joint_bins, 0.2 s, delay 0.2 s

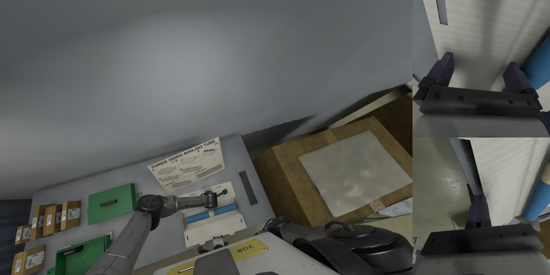R joints -6 10 -101 74 -19 -78 21, -43 -24 34, 22 -16 -96, 97 -4 23, 0. L joints 30 1 -118 66 32 -54 11, 178 -30 14, 0 0 -100, -100 1 0, 93. Torso joints 676. Base. Camera 215 -15 1000, 36 -10 -93, -27 -96 0

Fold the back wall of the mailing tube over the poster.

132 133 121 132 101 126 138 1 128 128 128 128 128 128 128 255 128 128 128 128
